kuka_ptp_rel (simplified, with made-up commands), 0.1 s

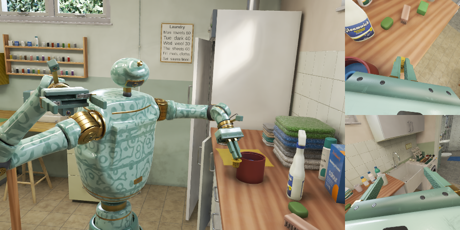R joints -25 73 94 138 -145 91 12, 376 -489 423, 95 -29 -7, -30 -96 1, 110. L joints 91 53 -73 118 -135 77 14, 555 153 151, 58 -37 -73, -53 -85 1, 10. Torso joints 287. Base. Camera 928 -932 558, -53 82 -22, 84 55 4

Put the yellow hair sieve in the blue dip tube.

L: PTP_REL {A1 1.30, A2 1.45, A3 0.47, A4 -0.19, A5 -0.09, A6 1.93, A7 0.45}
L: GRIP(7.5)
